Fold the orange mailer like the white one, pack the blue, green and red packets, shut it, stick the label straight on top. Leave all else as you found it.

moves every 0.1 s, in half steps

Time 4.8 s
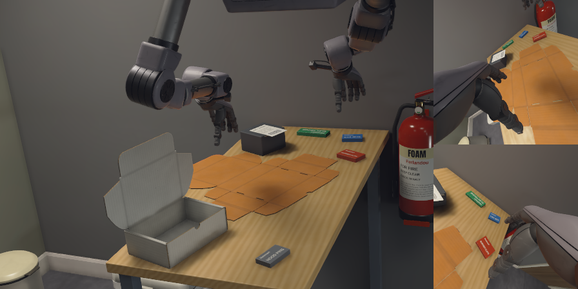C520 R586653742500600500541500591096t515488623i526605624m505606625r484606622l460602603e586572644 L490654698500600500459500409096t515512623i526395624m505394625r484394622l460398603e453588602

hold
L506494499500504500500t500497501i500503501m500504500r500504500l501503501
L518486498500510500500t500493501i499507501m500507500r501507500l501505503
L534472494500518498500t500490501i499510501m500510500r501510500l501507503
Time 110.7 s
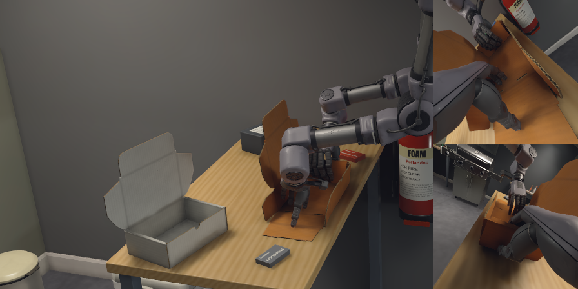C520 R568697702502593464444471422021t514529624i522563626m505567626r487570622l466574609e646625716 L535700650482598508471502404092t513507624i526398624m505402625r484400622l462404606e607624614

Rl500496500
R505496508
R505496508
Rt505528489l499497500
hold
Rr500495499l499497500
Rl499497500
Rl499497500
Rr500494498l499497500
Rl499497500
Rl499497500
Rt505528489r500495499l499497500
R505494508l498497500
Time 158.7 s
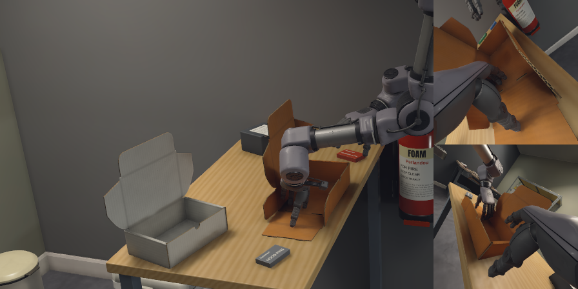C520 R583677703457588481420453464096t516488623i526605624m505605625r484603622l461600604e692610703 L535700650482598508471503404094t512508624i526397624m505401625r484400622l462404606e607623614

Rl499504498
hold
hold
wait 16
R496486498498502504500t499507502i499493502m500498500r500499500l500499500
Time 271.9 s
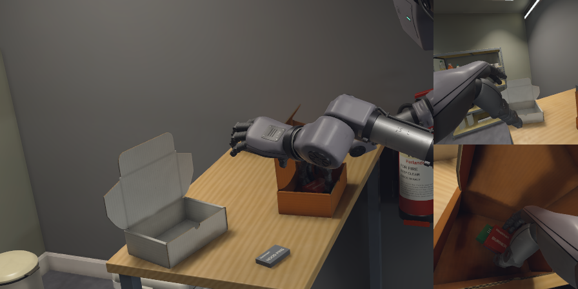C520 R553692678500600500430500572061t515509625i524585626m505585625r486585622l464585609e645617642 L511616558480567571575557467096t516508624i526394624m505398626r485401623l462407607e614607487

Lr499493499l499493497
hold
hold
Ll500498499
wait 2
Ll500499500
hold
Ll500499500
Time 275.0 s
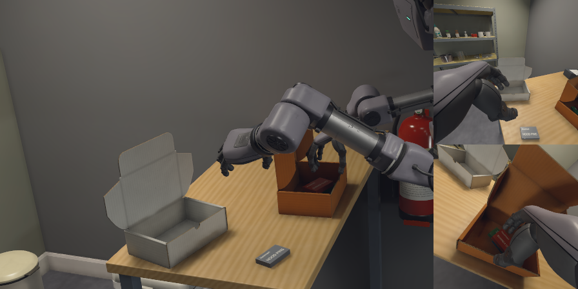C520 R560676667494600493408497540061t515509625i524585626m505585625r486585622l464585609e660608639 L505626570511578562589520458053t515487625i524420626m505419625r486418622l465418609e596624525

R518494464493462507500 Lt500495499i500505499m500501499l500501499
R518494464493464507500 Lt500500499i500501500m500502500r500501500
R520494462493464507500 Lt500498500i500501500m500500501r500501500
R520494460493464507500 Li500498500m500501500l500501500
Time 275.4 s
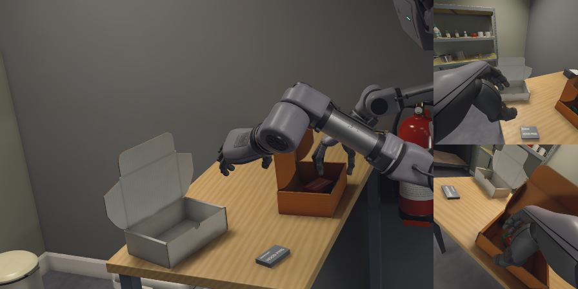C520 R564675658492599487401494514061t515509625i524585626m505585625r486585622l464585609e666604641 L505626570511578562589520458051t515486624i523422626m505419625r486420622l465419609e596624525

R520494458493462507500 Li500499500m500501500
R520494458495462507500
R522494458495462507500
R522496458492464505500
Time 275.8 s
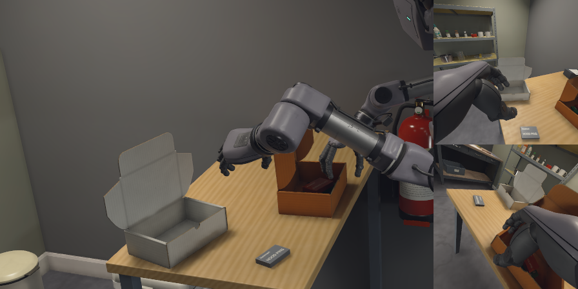C520 R569673649491598481402489486061t515509625i524585626m505585625r486585622l464585609e669601645 L505626570511578562589520458050t515486625i523421626m505421625r486421622l465420609e596624525

R520494464494468505500
R517496472496474502500
R510498485496486500500
hold
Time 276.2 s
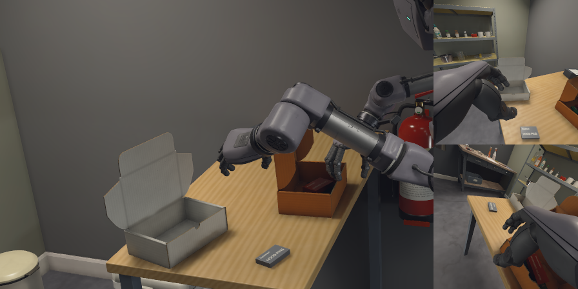C520 R571672644493597477405486472061t515509625i524585626m505585625r486585622l464585609e671600648 L505626570511578562589520458050t515486625i523421626m505421625r486421622l465420609e596624525

hold
hold
R500500500500500500500 B500498500
B498490498
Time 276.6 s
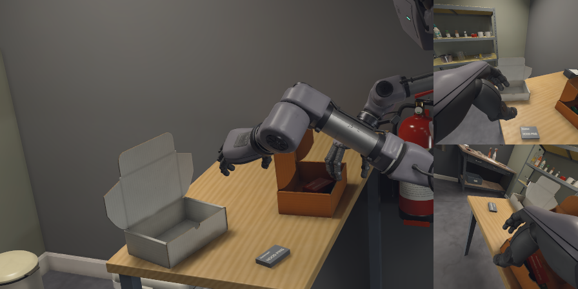C520 R572672644493597477405486472061t515509625i524585626m505585625r486585622l464585609e671599649 L505626570511578561589520458050t515486625i523421626m505421625r486421622l465420609e596624525

R500500502 B496479495
B495468493
B494458491
B492450489
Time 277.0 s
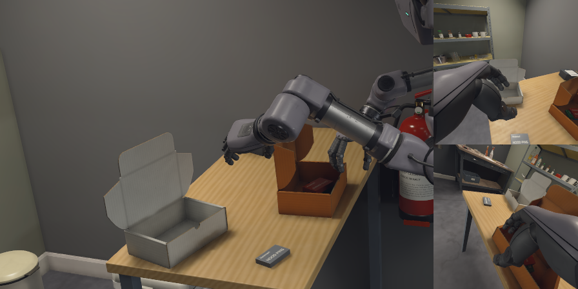C520 R577672660492597477404486474061t515509625i524585626m505585625r486585622l464585609e675600660 L508626588512578561588520456050t515486625i523421626m505421625r486421622l465420609e598624537

B490443487
B489439486
R500500502 B489437485
B489435485
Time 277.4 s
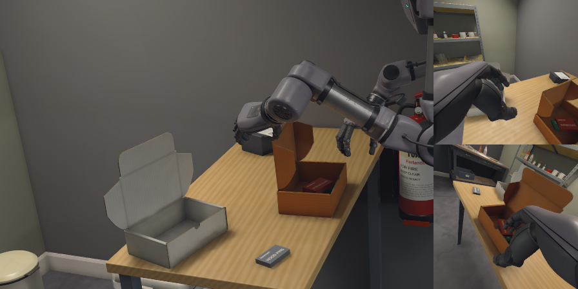C520 R587672688491597478403486478061t515509625i524585626m505585625r486585622l464585609e685600683 L516626619515578561586520452050t515486625i523421626m505421625r486421622l465420609e603624564

B489436486
B490439486
B490442487
B491448488
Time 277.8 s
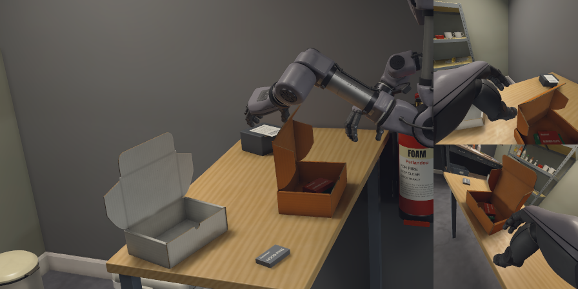C520 R598672715490597478403486482061t515509625i524585626m505585625r486585622l464585609e697600707 L524626649518578560584520449050t515486625i523421626m505421625r486421622l465420609e609624591

B493456490
B494465492
B496476495
B498487497
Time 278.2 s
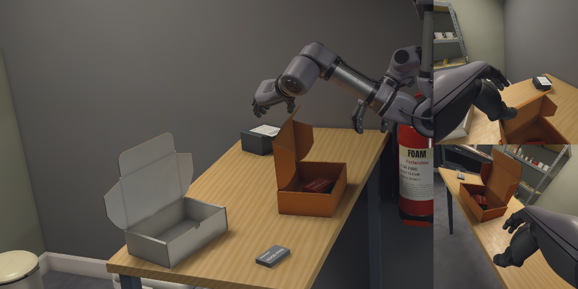C520 R605672729490597478402486484061t515509625i524585626m505585625r486585622l464585609e704600720 L529626665519578560583520447050t515486625i523421626m505421625r486421622l465420609e613624607

hold
hold
hold
hold
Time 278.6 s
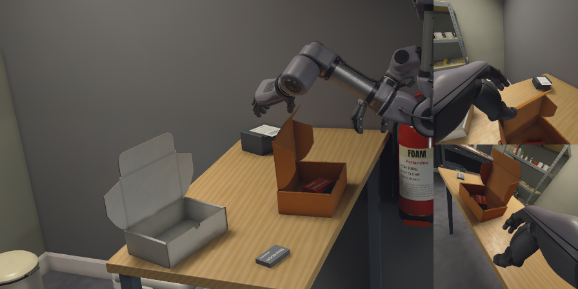C520 R605672729490597478402486485061t515509625i524585626m505585625r486585622l464585609e704600721 L529626665519578560582520447050t515486625i523421626m505421625r486421622l465420609e613624608

hold
hold
R484504500498492502500 L497504510495502490500
R466510500498482504500 L490508521492502481500
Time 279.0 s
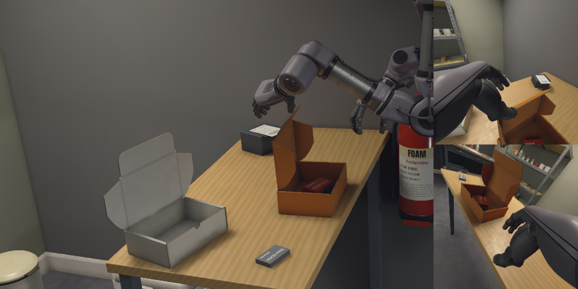C520 R602673729490597477403485481061t515509625i524585626m505585625r486585622l464585609e703601722 L529627666523578558583515446050t515486625i523421626m505421625r486421622l465420609e612624610

R444516502498474504500 L478508537489502475500
R432522499495466507500 L473512545485504471500
R424522502495464507500 L473524553483504470500
R422522504495464507500 L483538552483502472500
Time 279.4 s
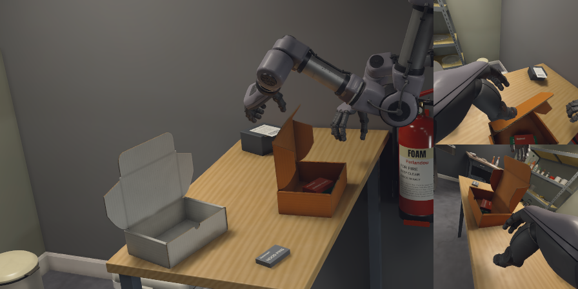C520 R588677729492596472411480458061t515509625i524585626m505585625r486585622l464585609e689612732 L524631676541577549582491444050t515486625i523421626m505421625r486421622l465420609e600622630

R424524500495464507500 L496538537486502479500
R418522503495462507500 L501530524491502487500
R416522505495464507500 L501516512495502492500
R416524505495464507500 L500506504
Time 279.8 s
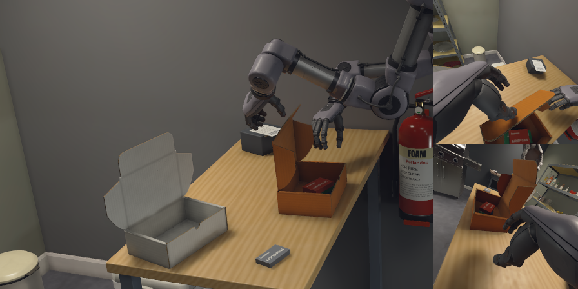C520 R570683729495594467428474436061t515509625i524585626m505585625r486585622l464585609e665621739 L525636680549575543580480444050t515486625i523421626m505421625r486421622l465420609e597620639

R414524503495464507500
R414522503495464507500
R418522501495464509500
R419520498497464508500
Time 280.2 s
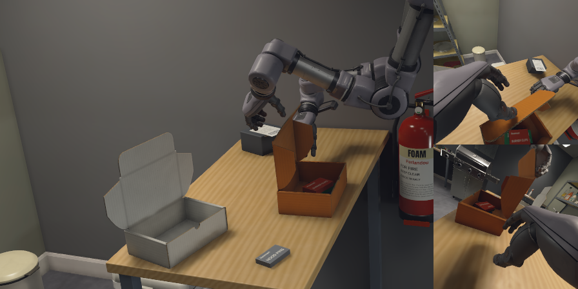C520 R551688729500592462450467420061t515509625i524585626m505585625r486585622l464585609e635623743 L524636680549576543580480444050t515486625i523421626m505421625r486421622l465420609e597620639

R425518494497466506500
R428518485497468506500
R437514456498474504500
R450510423498484502500
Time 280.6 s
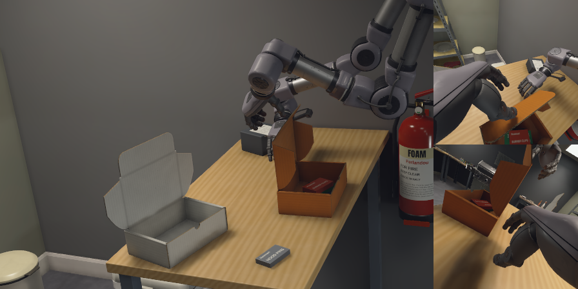C520 R537691723504592460470463412061t515509625i524585626m505585625r486585622l464585609e605615743 L524636681549576543580480444050t515486625i523421626m505421625r486421622l465420609e597620639

R461510399500492500500
R468510401
R470506403
R475504412
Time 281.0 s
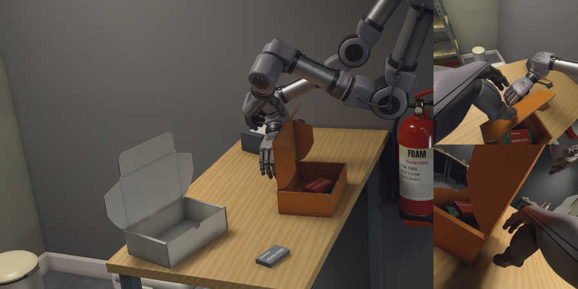C520 R530692701505592460472463411061t515509625i524585626m505585625r486585622l464585609e593609732 L524636680549576543580480444050t515486625i523421626m505421625r486421622l465420609e597620639

R489504437
R502506462
R512506481
R515504488
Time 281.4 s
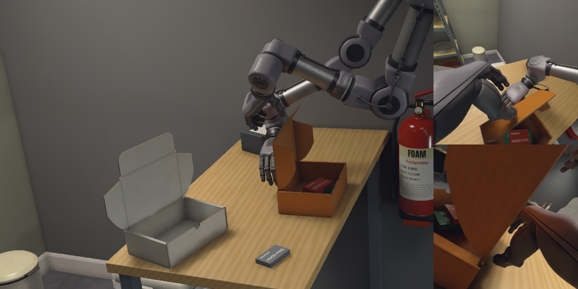C520 R530693693505592461471463411061t515509625i524585626m505585625r486585622l464585609e593608726 L524636680549575543580480444050t515486625i523421626m505421625r486421622l465420609e597620639

R514502495
hold
hold
hold
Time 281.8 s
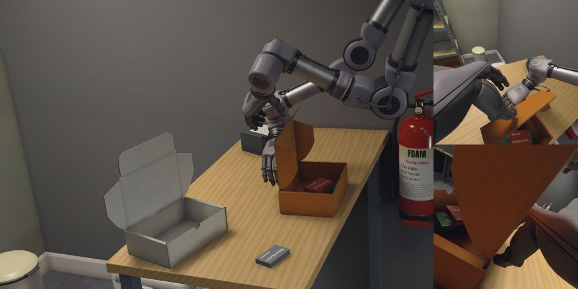C520 R531694693505592460471463411061t515509625i524585626m505585625r486585622l464585609e596610725 L524636680549575543580480444050t515486625i523421626m505421625r486421622l465420609e597620639

L498498496500498500500
L497496492
Ri500499499 L513506491500498502500
L533518492
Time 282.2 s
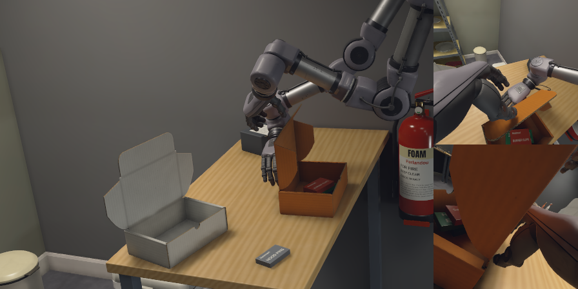C520 R531694693505592460471463411061t515509625i524584625m505585625r486585622l464585609e596610725 L526637679548576544581481445050t515486625i523421626m505421625r486421622l465420609e598620638

L541528492
Ri500501501 L537532488500500498500
L529538489
L527542491
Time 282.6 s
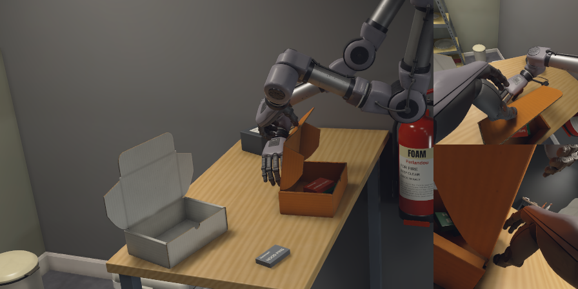C520 R531694693505592460471463411061t515509625i524585626m505585625r486585622l464585609e596610725 L533644677548576544581480445050t515485625i523421626m505421625r486421622l465420609e607623636

L521546492
L517548492500500502500t499501500
L525540491503500512500
L539532488508500519500
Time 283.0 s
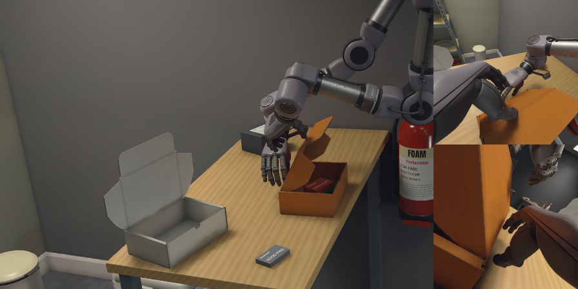C520 R531694693505592460471463411061t515509625i524585626m505585625r486585622l464585609e596610725 L538653675544577545582485445053t517488625i523421626m505421625r486421622l465420609e614624633

L545526483511500527500
L545526483511500531500t497497499
L545526485511500533500t496495499
L543528485514500535500t495494499
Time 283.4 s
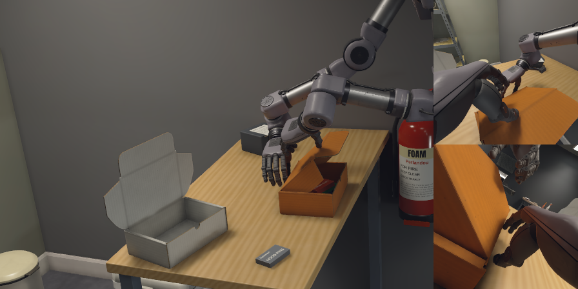C520 R531694693505592460471463411061t515509625i524585626m505585625r486585622l464585609e596610725 L547658671527581552583508444054t517490624i523421626m505421625r486421622l465420609e631624627

L539534486511500531500t495493500
L533538489511500527500t495493500
R498500500 L527534491508500523500t496493500
Ri500500499 L521528492506500517500
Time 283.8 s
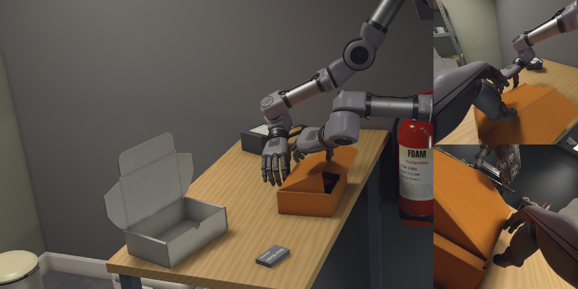C520 R531694693505592460471463412061t515509625i524584626m505585625r486585622l464585609e595610725 L554665669513581557580526445051t514487624i523421626m505421625r486421622l465420609e644621618

L510516495505500510500t497493499
hold
L496502502
Ri500501500 L496502502500500502500
hold
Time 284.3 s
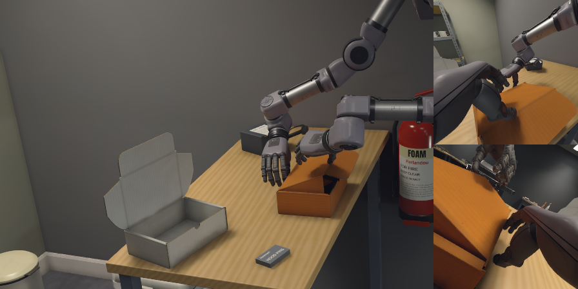C520 R531694693505592460471463412060t515509625i524584625m505585625r486585622l464585609e595610725 L555666668511581558579528446050t514485624i523421626m505421625r486421622l465420609e646620616

Lt498495500
Ri500502500 L504500500503500506500
L512500495505502510500t498496500
L521502492505504514500
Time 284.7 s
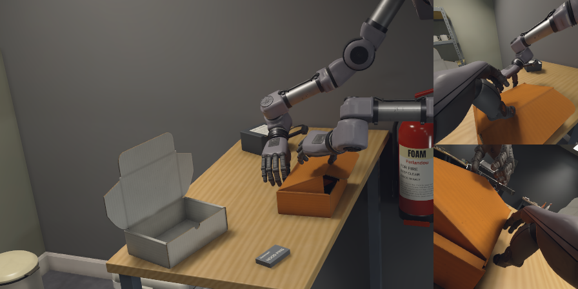C520 R531694693505592460471463412061t515509625i524585625m505585625r486585622l464585609e595610725 L556666668508580559577533446045t513481624i523421626m505421625r486421622l465420609e648620614

Ri500501501 L525504489508502515500t500499500
L529504487510498517500t500502500
Ri500499500 L531506485514494517500t501504501
L527506485516492514500t501506501
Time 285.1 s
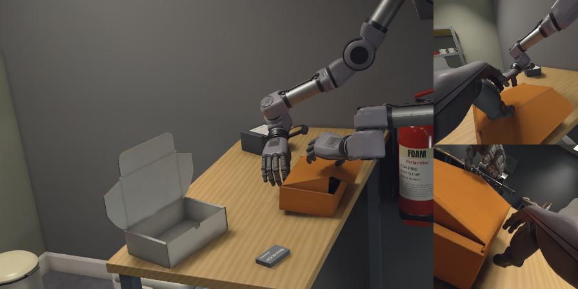C520 R531694693505592460471463411061t515509625i524585626m505585625r486585622l464585609e595610725 L562667665497575566574546451045t513480624i523421626m505421625r486421622l465420609e653616606

L521508486515490512500t502507501
L511506491511492509500t501506500
Lt501506500
Lt500505500
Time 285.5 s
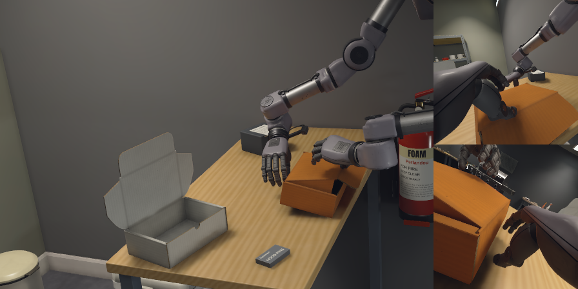C520 R531694693505592460471463411061t515509625i524585625m505585625r486585622l464585609e595610725 L564668664490571570573553457049t515485625i523421626m505421625r486421622l465420609e656614600

hold
Lt500504500
R500486502500498500500
R498464504500494500500
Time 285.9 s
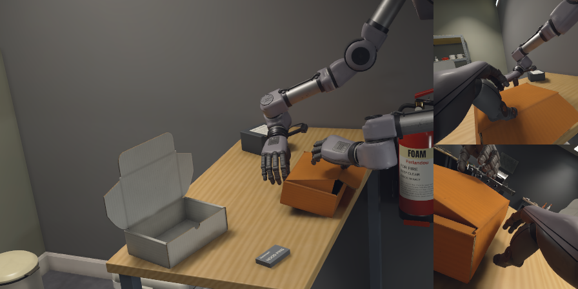C520 R531691693506592461472463411061t515509625i524585625m505585625r486585622l464585609e596611725 L563668664490571570573553457051t516486624i523421626m505421625r486421622l465420609e656614600

R503438508500488500500 Lt499503500
R509416511500482500500
R531434511498480500500
R553466507498482498500 L502500500t499502500
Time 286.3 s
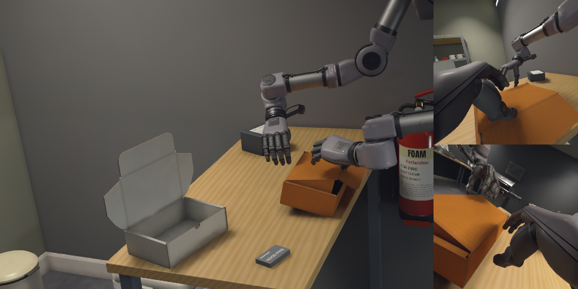C520 R536677696510592461484463408061t515509625i524585625m505585625r486585622l464585609e604615721 L563668664490571570573553457051t515487624i523421626m505421625r486421622l465420609e656614600

R549498503500488498500
R524514501
R500520504500500500500
R490520505500504500500
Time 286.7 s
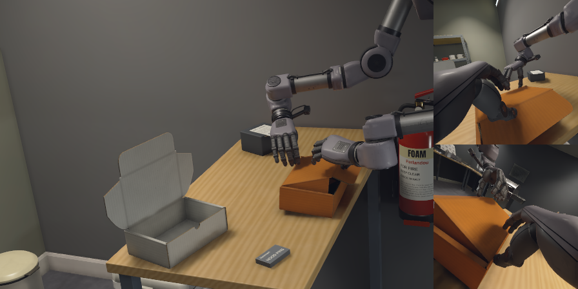C520 R540680696511592462486463408061t515509624i524585625m505585625r486585622l464585609e607617721 L564668664490571570573553457051t515487624i523421626m505421625r486421622l465420609e656614600

R490518505500506500500
R490518505500506500500 Lt500501500
R490516505500506500500 Lt499500500
R492516505
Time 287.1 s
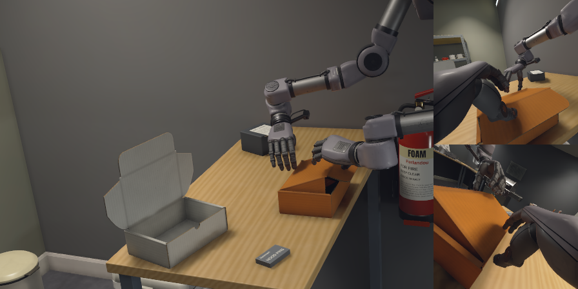C520 R538684697510592461482463409061t515509625i524585625m505585625r486585622l464585609e605616723 L564668664490571570573553457052t515487624i523421626m505421625r486421622l465420609e656614600

R496514504500504500500 Lt500499500
R496510502500504500500
R496506500
hold
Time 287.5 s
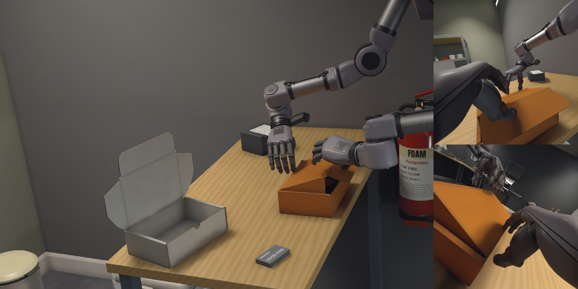C520 R537686698509592461481463409061t515509625i524585625m505585625r486585622l464585609e604615724 L564668664490571570573553457051t515487624i523421626m505421625r486421622l465420609e656614600

Lt500499500
hold
hold
R498502502500506500500 L500494500
R497504506500514500500 L504486500500502500500
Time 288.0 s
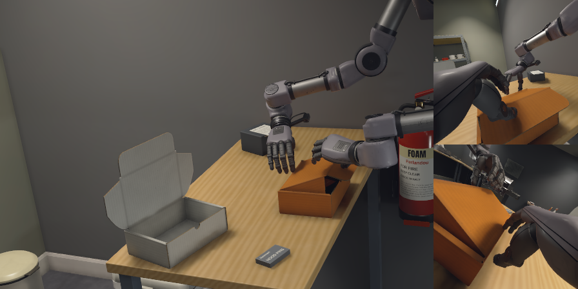C520 R536686698508592461478463410061t515509625i524585625m505585625r486585622l464585609e604615724 L564667664490571570573553457050t515486624i523421626m505421625r486421622l465420609e656614600

R499506508500518500500 L506480499t499499500
R499508506500518500500 L504476498500502500500
R498506504500512500500 L502472498
L498472500
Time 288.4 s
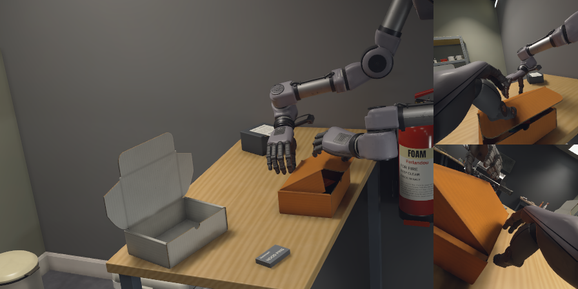C520 R536687699504592460468463413061t515509625i524585625m505585625r486585622l464585609e609618725 L565661663491571570572553456049t515485624i523421626m505421625r486421622l465420609e658612598

L496474502t500501500
L494474503
R500500500 L496476502
L496478502t500501500
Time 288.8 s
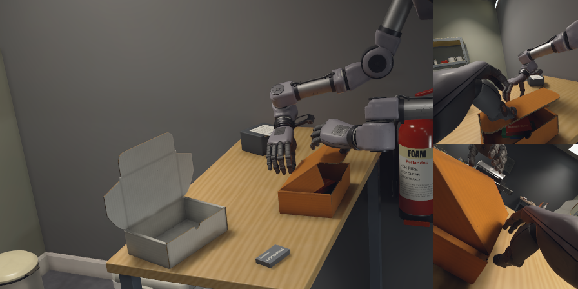C520 R536687699504592460468463413061t515509625i524585625m505585625r486585622l464585609e609618725 L564656664491571570572553456049t515485624i523421626m505421625r486421622l465420609e659612599

L498486502
hold
hold
L504508498
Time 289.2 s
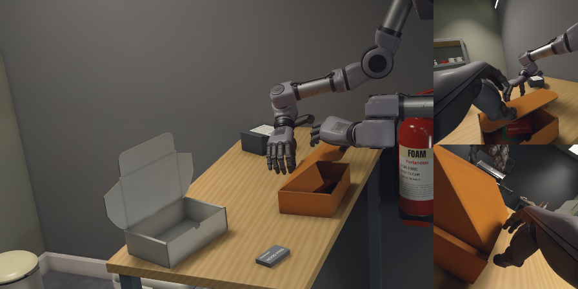C520 R536687699504592460468463413061t515509625i524585625m505585625r486585622l464585609e609618725 L564655664491571570572553456050t515485624i523421626m505421625r486421622l465420609e659612599

L508518495502500502500
L510524495
L512526495t500501500
L512526495t500501500
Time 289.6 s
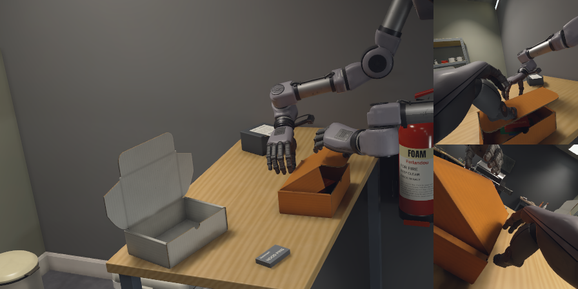C520 R536687699504592460468463413061t515509625i524585625m505585625r486585622l464585609e609618725 L566660663491570571572554456050t515485624i523421626m505421625r486421622l465420609e659611597

L512526495
L508528497502498502500
L504528498504498504500
L498526500504498504500
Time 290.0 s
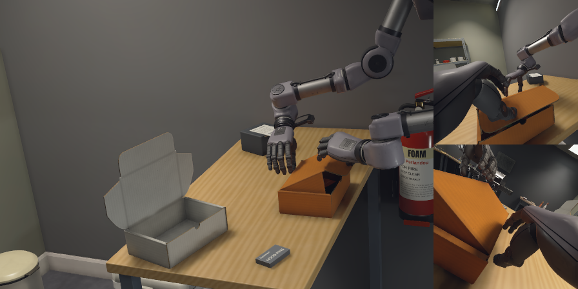C520 R536687699504592460468463413061t515509625i524585625m505585625r486585622l464585609e609618725 L567666662489568572572556458050t516486624i523421626m505421625r486421622l465420609e658611595

L492520501502498502500
L492512503
hold
hold
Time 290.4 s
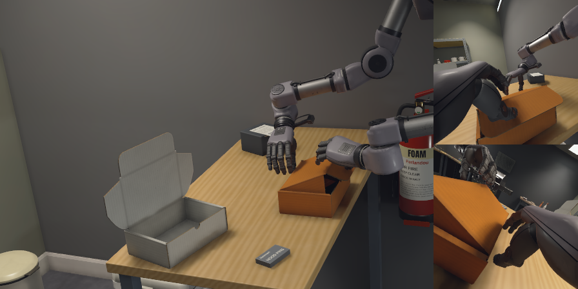C520 R536687699504592460468463413061t515509625i524585625m505585625r486585622l464585609e609618725 L566668662488568572572556459051t516486624i523421626m505421625r486421622l465420609e656612596

hold
hold
L500508500502500502500t499499500
L498518500502498502500t498499500
L494522501504498504500
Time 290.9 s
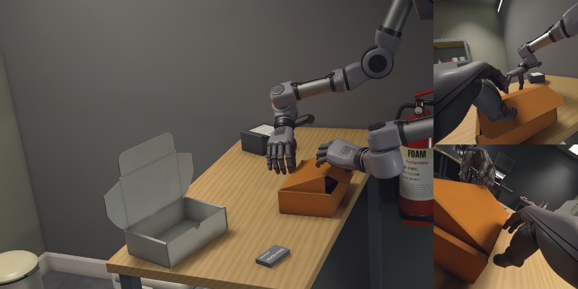C520 R536687699504592460468463413061t515509625i524585625m505585625r486585622l464585609e609618725 L566670662487567573572557460051t515486624i523421626m505421625r486421622l465420609e655613596

L490520503505498506500
L484512504
L483502508
L487498507500500500500
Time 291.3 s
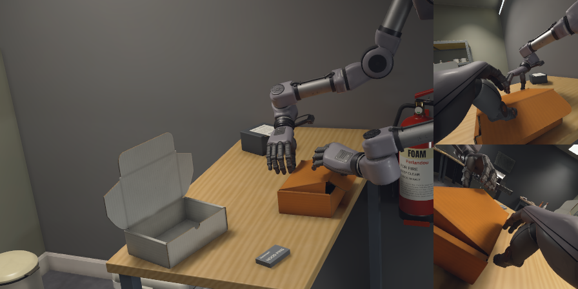C520 R536687699504592460468463413061t515509625i524585625m505585625r486585622l464585609e609618725 L563672663485566574571559462051t515487624i523421626m505421625r486421622l465420609e652615597

Lt499498500
hold
hold
L498486502496502496500t499502500i500496500m500496500r500496500l499497500
L497472506493506493500t498507500i501493500m500493500r499492500l499493500
